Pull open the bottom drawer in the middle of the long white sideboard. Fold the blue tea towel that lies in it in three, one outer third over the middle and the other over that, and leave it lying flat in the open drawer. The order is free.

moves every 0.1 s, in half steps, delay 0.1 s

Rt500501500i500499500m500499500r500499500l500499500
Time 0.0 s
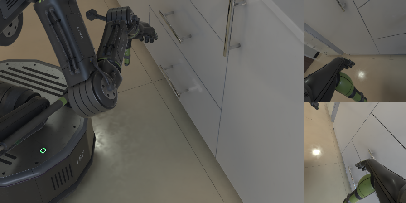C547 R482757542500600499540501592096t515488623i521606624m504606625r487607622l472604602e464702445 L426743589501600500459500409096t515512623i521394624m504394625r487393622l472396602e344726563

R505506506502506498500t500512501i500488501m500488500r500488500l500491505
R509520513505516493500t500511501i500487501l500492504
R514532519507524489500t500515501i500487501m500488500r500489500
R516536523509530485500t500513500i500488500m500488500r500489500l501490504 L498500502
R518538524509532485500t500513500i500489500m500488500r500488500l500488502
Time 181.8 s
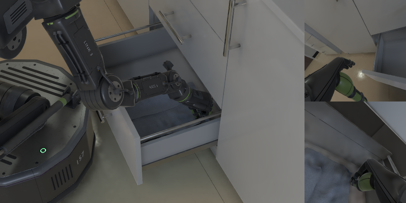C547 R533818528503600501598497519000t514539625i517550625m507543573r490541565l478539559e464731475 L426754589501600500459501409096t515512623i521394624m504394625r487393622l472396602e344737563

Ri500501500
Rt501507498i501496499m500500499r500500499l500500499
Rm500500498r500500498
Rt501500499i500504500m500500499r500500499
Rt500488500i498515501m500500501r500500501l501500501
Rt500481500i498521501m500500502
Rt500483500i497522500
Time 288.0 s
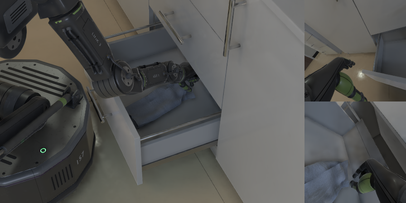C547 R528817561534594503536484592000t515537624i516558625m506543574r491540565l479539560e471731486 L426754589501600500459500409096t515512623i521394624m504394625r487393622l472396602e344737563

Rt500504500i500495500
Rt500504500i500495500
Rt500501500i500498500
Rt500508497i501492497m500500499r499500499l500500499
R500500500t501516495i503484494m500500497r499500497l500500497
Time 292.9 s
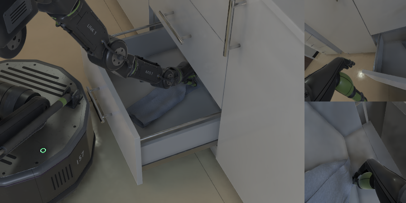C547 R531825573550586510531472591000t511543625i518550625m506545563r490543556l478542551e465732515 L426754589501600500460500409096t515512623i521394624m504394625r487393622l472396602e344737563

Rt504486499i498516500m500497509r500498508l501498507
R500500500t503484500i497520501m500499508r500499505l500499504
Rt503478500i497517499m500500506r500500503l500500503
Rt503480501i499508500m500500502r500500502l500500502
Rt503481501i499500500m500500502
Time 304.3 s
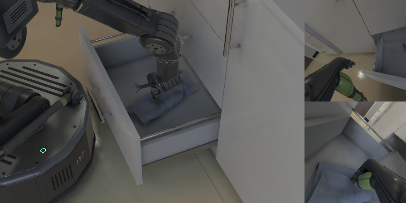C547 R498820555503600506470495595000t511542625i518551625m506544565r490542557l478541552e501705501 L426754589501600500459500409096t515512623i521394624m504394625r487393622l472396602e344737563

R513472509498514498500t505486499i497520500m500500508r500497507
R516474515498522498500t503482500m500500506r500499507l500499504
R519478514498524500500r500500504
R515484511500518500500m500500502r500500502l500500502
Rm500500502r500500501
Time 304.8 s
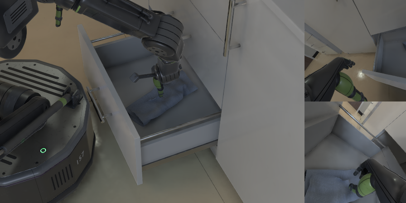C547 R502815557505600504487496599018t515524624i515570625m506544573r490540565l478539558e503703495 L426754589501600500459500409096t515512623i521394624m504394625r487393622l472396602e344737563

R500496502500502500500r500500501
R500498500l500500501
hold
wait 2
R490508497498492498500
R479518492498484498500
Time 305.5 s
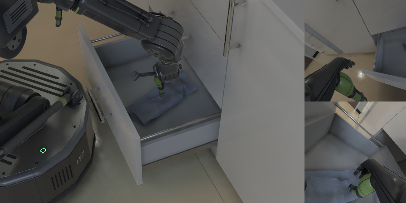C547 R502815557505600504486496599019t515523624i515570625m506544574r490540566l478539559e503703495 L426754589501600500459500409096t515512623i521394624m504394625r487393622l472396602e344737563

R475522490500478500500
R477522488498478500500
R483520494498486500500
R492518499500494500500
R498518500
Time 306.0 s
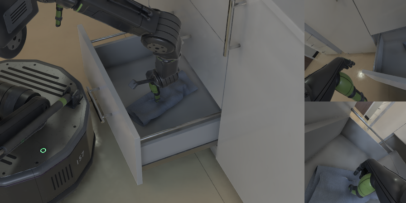C547 R497821555504600504470497595019t515523624i515570625m506544574r490540566l478539559e501705502 L426754589501600500459500409096t515512623i521394624m504394625r487393622l472396602e344737563

R500516500
R500510500
hold
hold
hold
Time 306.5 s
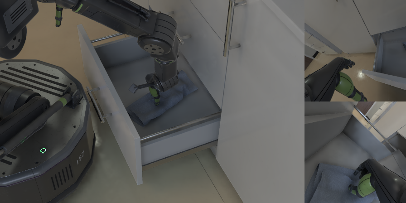C547 R497824555504600504470497595019t515523624i515570625m506544574r490540566l478539559e499707503 L426754589501600500459500409096t515512623i521394624m504394625r487393622l472396602e344737563

R504492504500508500500
R511486507500516500500
R515490507500514500500
R513500509500510500500
R511508511
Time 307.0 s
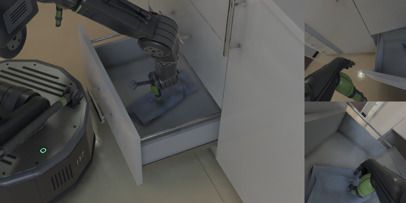C547 R500823557505600504480497598019t515523624i515570625m506544574r490540566l478539559e500707501 L426754589501600500459500409096t515512623i521394624m504394625r487393622l472396602e344737563

R509510509500502500500
hold
R502500502
hold
Rt500501500
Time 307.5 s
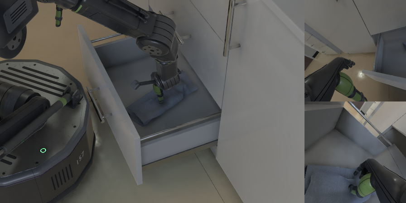C547 R501824558505600504480497598018t515524625i515570625m506544574r490540566l478539559e499708504 L426754589501600500459500409096t515512623i521394624m504394625r487393622l472396602e344737563

hold
Rt500506500i500496500
R500500498498500500500
R500500496t500505500i500496500
R500500496498500498500t500505500i500495500
R501500494t500505500
R501500494i500495500
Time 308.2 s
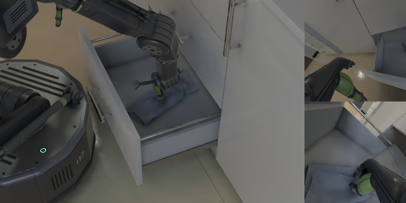C547 R501824557505600503480498598009t515530625i515565625m506544574r490540566l478539559e499708503 L426754589501600500460500409096t515512623i521394624m504394625r487393622l472396602e344737563

Rt500505500i500495500
R500500496t500505500i501495500
R500500496t500505500i501495500
R502500496t500506500i501494500
R502500496t500506500i500494500
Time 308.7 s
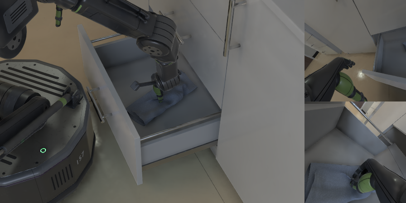C547 R501824556505600502480499598000t515537625i516558626m506544574r490540566l478539559e499708502 L426754589501600500459500409096t515512623i521394624m504394625r487393622l472396602e344737563

Rt500507499i500494499
Rt500508499i501493499
Ri501493498
Rt501503499i501495499
Rt501510497i501490497r500500499l501500500
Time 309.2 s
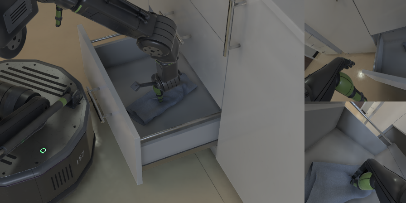C547 R501824555505600502480499598000t514540626i516555626m506544574r490540566l478539559e499708502 L426754589501600500459500409096t515512623i521394624m504394625r487393622l472396602e344737563

Rt502517494i503483494m500500497r500500497l501500498
Rt503523491i504478491
Rm500500497r500500497l501500497
R500498500i504478491m500500497r500500497
R498490500m500500497r500500497l501500498
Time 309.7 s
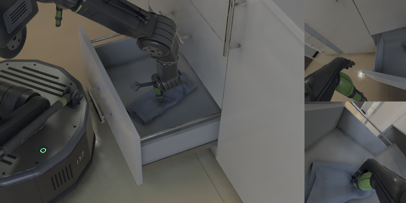C547 R501824555505600502480499598000t515540625i516554626m506544570r490540563l479540556e499708502 L426754589501600500459500409096t515512623i521394624m504394625r487393622l472396602e344737563

R498482502m500500497r500500497l500500498
R494482505m500500497r500500497l500500498
R491486509m500500497l500500498
R489492509m500500497r500501497l500501498
R487494511m500500497l500501498
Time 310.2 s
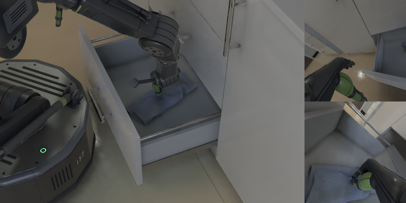C547 R500821557505600503480499598000t515540625i516554626m506544565r490540559l479540553e501706500 L426754589501600500459500409096t515512623i521394624m504394625r487393622l472396602e344737563

R485496514
R485496512m500501498r500501499l500501499
Rl500501499
Rr499501499
R500498500r499501499
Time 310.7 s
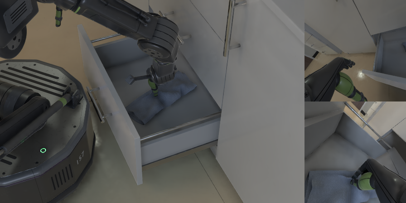C547 R497820559505600502481499598000t515540625i516554626m506545563r490542556l478542551e500707499 L426754589501600500459500409096t515512623i521394624m504394625r487393622l472396602e344737563

hold
Rr500502499
hold
R500504500504500502500
R500510502508500503500
R498514502510500503500
R496512502512500503500
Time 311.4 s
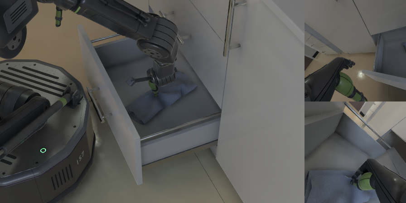C547 R497822559504600508481493598000t515540625i516554626m506545563r490543556l478542551e499709500 L426754589501600500459500409096t515512623i521394624m504394625r487393622l472396602e344737563

R498508500
hold
hold
hold
R498498502t503521492i504480492
R499498506t502509496i502491496m500499504r500500503l501499502
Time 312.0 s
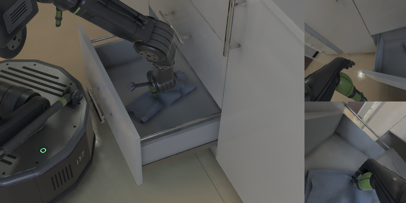C547 R497823560503599511481490598000t514540625i516554626m506545563r490543556l478542551e497710501 L426754589501600500459500409096t515512623i521394624m504394625r487393622l472396602e344737563

R499498508t501493498i499510500m500500507r500497505l501498506
R499498506t500485499i498518500m500499510r500498507
R499498506t500483499i498517499
R499498508t500488500i499510499m500499504r500500502
R499498508t500496500i500502499m500500502r500500502l500500502
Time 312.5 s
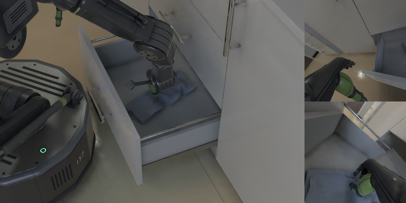C547 R496823562503599511481490598018t515524624i515570625m507544573r490541563l479540557e497711502 L426754589501600500459500409096t515512623i521394624m504394625r487393622l472396602e344737563

R499496506i500499500r500500502
R498496504
R498498504r500500502l500500501
hold
Rr500499501
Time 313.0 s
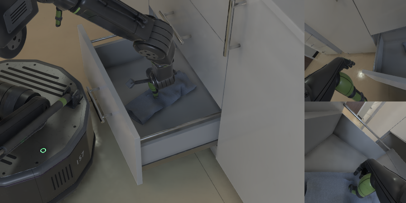C547 R496823563503599511481490598018t515524624i515570625m507544574r490541566l478539559e497711502 L426754589501600500459500409096t515512623i521394624m504394625r487393622l472396602e344737563

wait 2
R497494506
R495492511
R495494515
R493498515
R491500515
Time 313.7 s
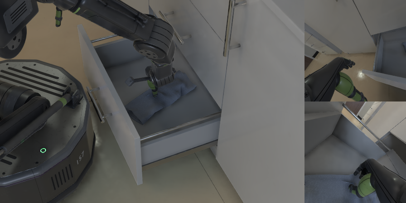C547 R495822565503599511481490598018t515524624i515570625m507544574r490540566l478539559e497711503 L426754589501600500459500409096t515512623i521394624m504394625r487393622l472396602e344737563

R493500515
R495504513
R497506508
hold
hold
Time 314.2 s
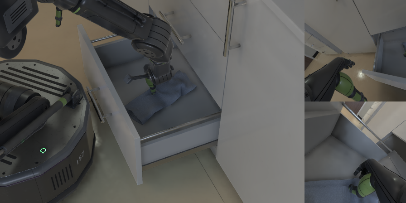C547 R494823568503599511481490598018t515524624i515570625m507544574r490540566l478539559e495712506 L426755589501600500459500409096t515512623i521394624m504394625r487393622l472396602e344737563

hold
R500482498
R500464496500502500500
R503456492500510502500
R505460485500520502500
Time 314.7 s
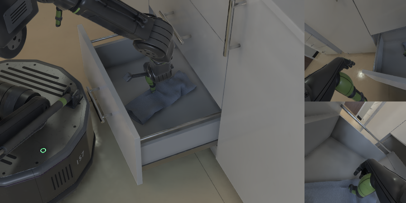C547 R494818567503599511484490598018t515524624i515570625m507544574r490540566l478539559e498709499 L426755589501600500459500409096t515512623i521394624m504394625r487393622l472396602e344737563

R504470483500522502500
R506480483500520504500
R509482489502520502500e460532438
R511484487500522502500e441544431
R516482478500528502500e427546431
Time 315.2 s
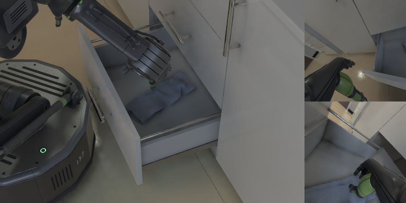C547 R496812563502599510504490599018t515524624i515570625m507544574r490540566l478539559e489716479 L426755589501600500460500409096t515512623i521394624m504394625r487393622l472396602e344737563

R522480474500532502500
R523480470498536500500
R523480470498536500500
R523480466500536502500
R524480461500536502500
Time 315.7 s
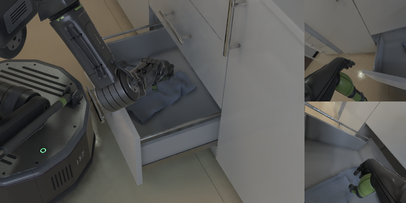C547 R501807554503600509534491594018t515524624i515570625m507544574r490540566l478539559e470725466 L426754589501600500459500409096t515512623i521394624m504394625r487393622l472396602e344737563

R526480455500536500500
R528482453500536498500
R527482451500534500500
R525484451500532500500
R524484457500530500500
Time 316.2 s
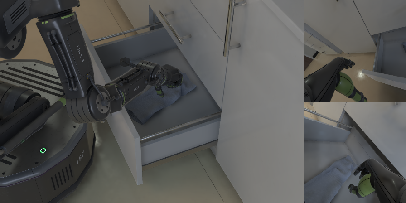C547 R508803541505600508562491578018t515524624i515570625m507544574r490540566l478539559e453728460 L426754589501600500459500409096t515512623i521394624m504394625r487393622l472396602e344737563

R517488468498522500500
R509494485498510498500
hold
R498500502500500500500
hold
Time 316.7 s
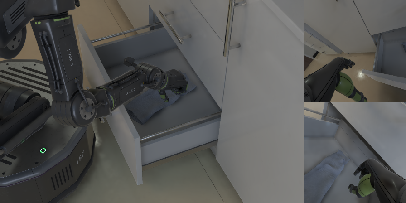C547 R510801537506600507570491571018t515524624i515570625m507544574r490540566l478539559e448729460 L426754589501600500460500409096t515512623i521394624m504394625r487393622l472396602e344737563

hold
R494498517
R485500534
R480500544
R479500548
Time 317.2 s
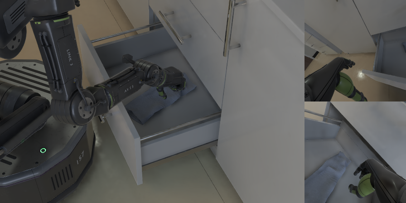C547 R507802543506600507569491571018t515524624i515570625m507544574r490540566l478539559e446732465 L426754589501600500460501409096t515512623i521394624m504394625r487393622l472396602e344737563

R480500546
R484502538
R490502521
hold
hold
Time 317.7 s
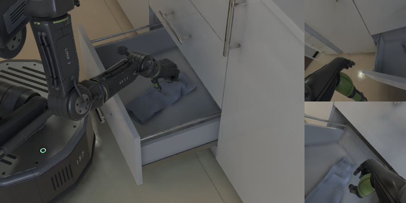C547 R504802550506600506569491571018t515524624i515570625m507544574r490540566l478539559e443735471 L426754589501600500459501409096t515512623i521394624m504394625r487393622l472396602e344737563

R500498500
R500500502
R498512516
R495528533e511508529
R495540547500502498500e522510538
R495546555e519512550
R493546555e515510555
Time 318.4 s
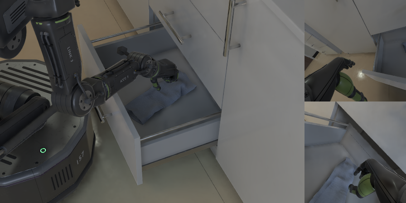C547 R503809558507600506570491571018t515524624i515570625m507544574r490540566l478539559e446737479 L426755589501600500460500409096t515512623i521394624m504394625r487393622l472396602e344737563

R495542547e511508553
R499532530e506506540
R500524516
R503522506
R502522504
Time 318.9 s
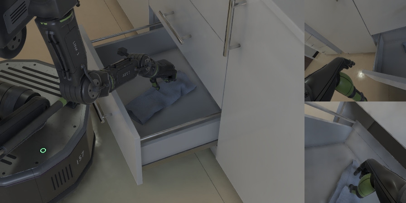C547 R503820566507600506570491571018t515524624i515570625m507544574r490540566l478539559e448739489 L426754589501600500459500409096t515512623i521394624m504394625r487393622l472396602e344737563

R502522504
R502520504
R502510502
R500502500
hold
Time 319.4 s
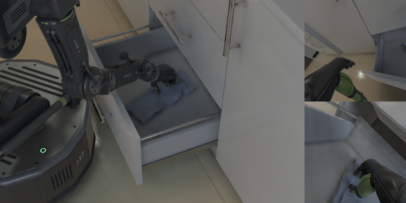C547 R503824567507600507570491571018t515524624i515570625m507544574r490540566l478539559e449739493 L426754589501600500459500409096t515512623i521394624m504394625r487393622l472396602e344737563

hold
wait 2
R500480500
R504464500
R522464500496502498500
R540474502490504499500
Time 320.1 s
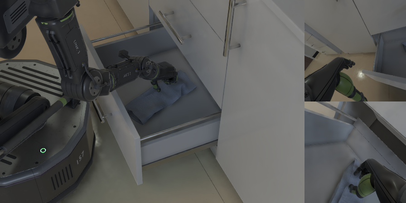C547 R505819567507600506570491571018t515524624i515570625m507544574r490540566l478539559e450738490 L426754589501600500459501409096t515512623i521394624m504394625r487393622l472396602e344737563

R559484504486506499500
R563494504486506499500
R547506503490504499500
R524516504
R510520503498500500500
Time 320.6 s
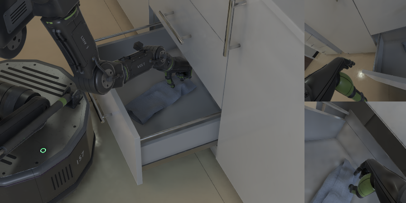C547 R518819567508600496573497568018t515524624i515570625m507544574r490540566l478539559e458737497 L426754589501600500459500409096t515512623i521394624m504394625r487393622l472396602e344737563

R506522503
R504522504
R502520504
R500512502
hold
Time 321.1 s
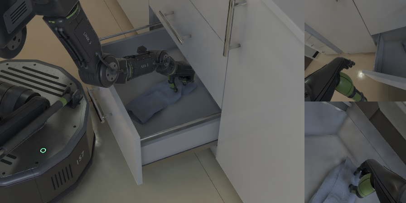C547 R519824568507600495573498568018t515524624i515570625m507544574r490540566l478539559e460736502 L426754589501600500459500409096t515512623i521394624m504394625r487393622l472396602e344737563

hold
hold
R500480500
R498462498
R493454493502498500500
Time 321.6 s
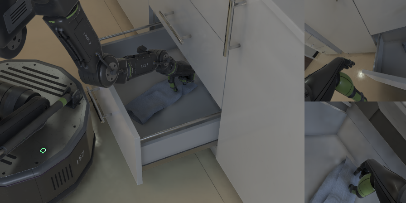C547 R519820568507600495573498568018t515524624i515570625m507544574r490540566l478539559e459737499 L426755589501600500459500409096t515512623i521394624m504394625r487393622l472396602e344737563

R484456483504498500500
R471456467508496501500
R457456454512494503500
R452456444512494503500
R456458444510496501500e477482410
